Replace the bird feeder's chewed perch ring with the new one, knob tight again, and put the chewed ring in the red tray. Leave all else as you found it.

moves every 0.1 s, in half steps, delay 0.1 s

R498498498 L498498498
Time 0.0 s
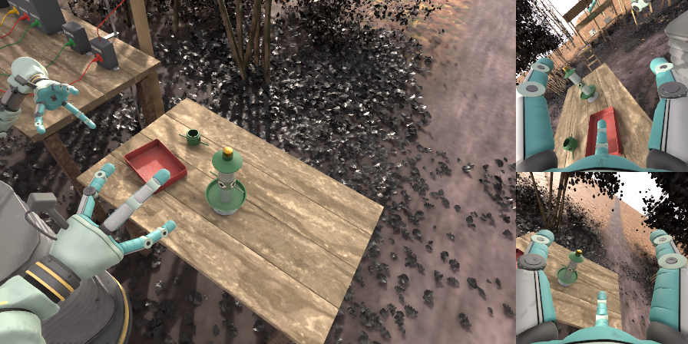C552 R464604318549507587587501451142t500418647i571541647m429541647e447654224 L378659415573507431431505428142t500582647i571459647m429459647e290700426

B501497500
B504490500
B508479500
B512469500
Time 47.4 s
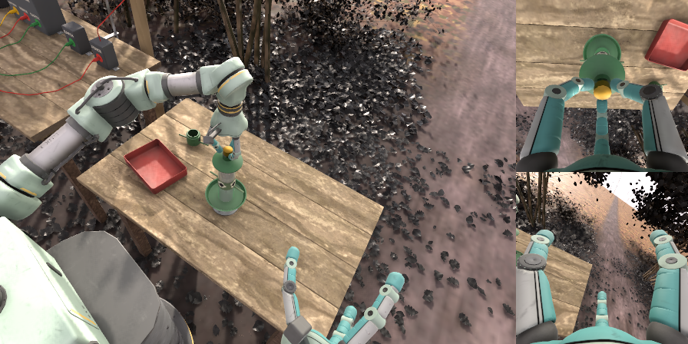C552 R542604284549507587587501450142t500418647i571541647m429541647e524653190 L495657391500600500402500520029t500523647i520489646m481489646e427617387

L496496500500626500500i501499500
L496498500500628500500t500501500m499499501
L496498500500626500500
L496498498498626500500m498499501
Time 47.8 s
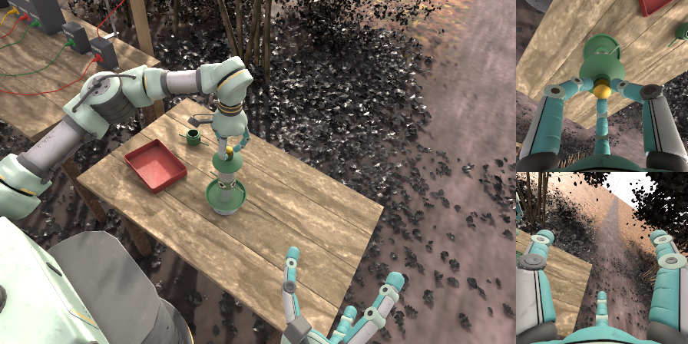C552 R541604284549507587587501450142t500418647i571541647m429541647e524653190 L495657391500600500447500585031t500523647i521488646m480488646e426614386

L498498498500626500500t500501500
L498496500500626500500
L496498500500626500500
L496498500500628500500
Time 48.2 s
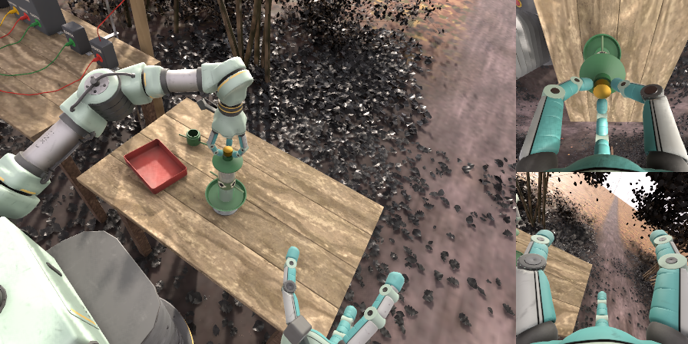C552 R542604284549507587587501450142t500418647i571541647m429541647e524653190 L495657391499600500535500594032t500524647i521488646m479488647e426611385

L496498498500628498500e504502500
L496496498500628498500
L496498498500626500500
L496496500500626500500
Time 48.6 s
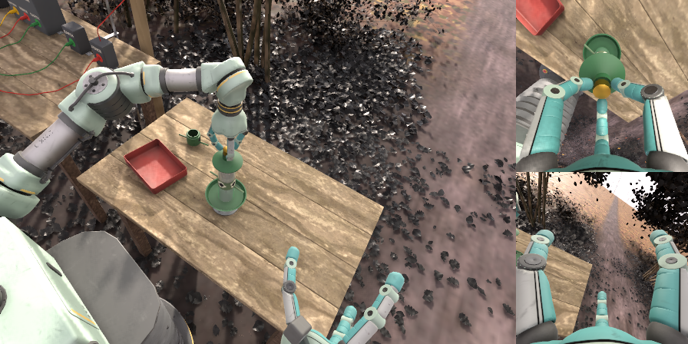C552 R541604284549507587587501450142t500418647i571541647m429541647e524653190 L495657391500600500593500538032t500524647i521488646m479488647e426610385

L496496500500626500500
L496498500500626500500
L496498498500622500500
L496498498500612500500
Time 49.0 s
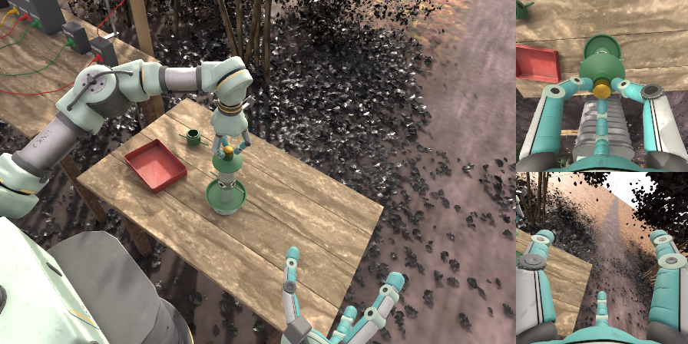C552 R541604284549507587587501450142t500418647i571541647m429541647e524653190 L495657391500600500595500469032t500524647i521488646m479488647e425609384

L496496498500586500500
L498498500500558500500
L498498498500532500500
L496498500
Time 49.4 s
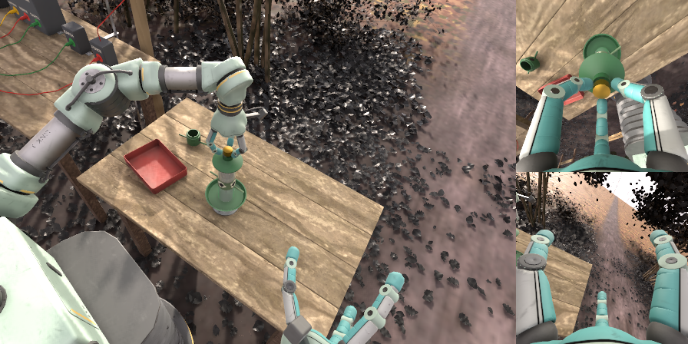C552 R541604284549507587587501450142t500418647i571541647m429541647e524653190 L495657391500600500572501431032t500524647i521488646m479488647e426608384

hold
hold
hold
L496498498500496500500t500496500i497502500m504502500
L496498498500492500500t500495500i496502500
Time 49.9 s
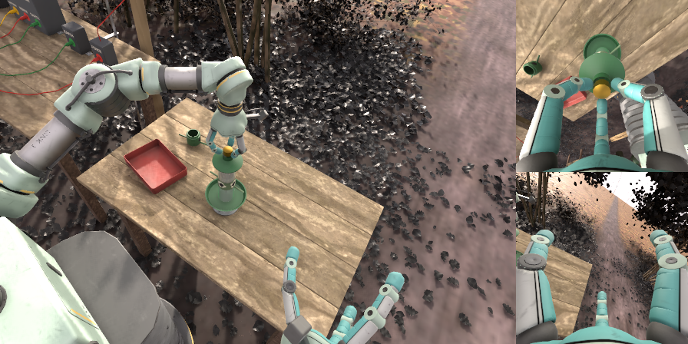C552 R541604284549507587587501450142t500418647i571541647m429541647e524653190 L495656391500600501572501430032t500524647i521488646m479488647e425608384

L498498498500482500500t500495500i496502500m504503500
L498498500500468498500t500495500i496502500m504503500
L496498500500438498500t500499500i499500500m501500500
L496498500500410500500t500495498i493504497m507504497
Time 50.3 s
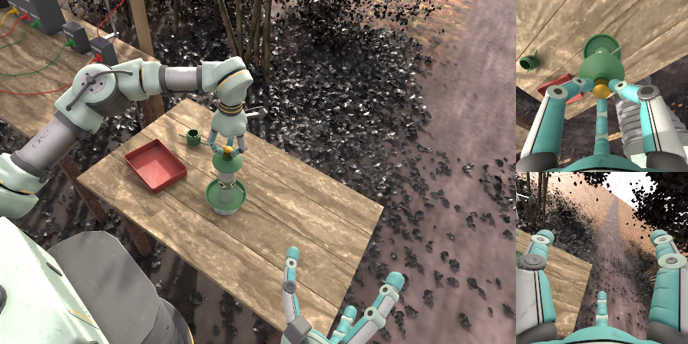C552 R541604284549507587587501450142t500418647i571541647m429541647e524653190 L495656391500600501581500442024t500519647i518490647m482489647e425608384

L496498498500388500500t500491495i488506494m512508493
L496496498500378500500
L496496500500374500500
L496494500500374500500e508516501
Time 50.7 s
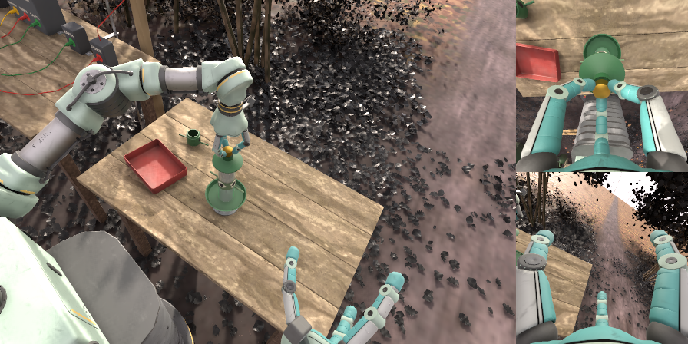C552 R542604284549507587587501450142t500418647i571541647m429541647e524653190 L495656391500600500600500510022t500519646i517490646m484490646e426609384

L496494498500374500500t500490496i487507494m512508494
L496494498500372498500t500489495i486507492m513509492
L496494498500372500500t500488494i484508491m514510491
L496494498500372500500
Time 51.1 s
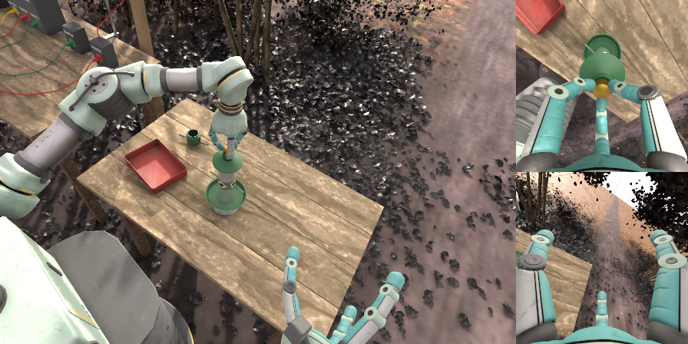C552 R542604284549507587587501450142t500418647i571541647m429541647e524654190 L495656391500600500561500579022t500519646i517491646m484490646e426611385

L496492498500374500500i484508492m514510492
L496492498500374500500
L496492498500374500500
L496492498500372500500
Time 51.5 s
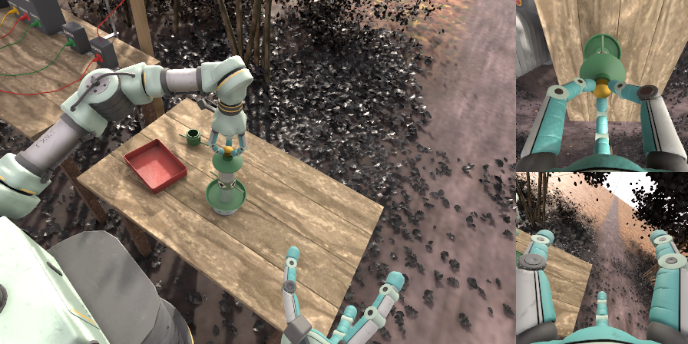C552 R542604284549507587587501450142t500418647i571541647m429541647e524654190 L495656391500600500484500599022t500519646i517490646m484491646e426612386

L496498500500372500500
L496498500500374500500
L496498500500374500500e510520501
L496496498500374500500
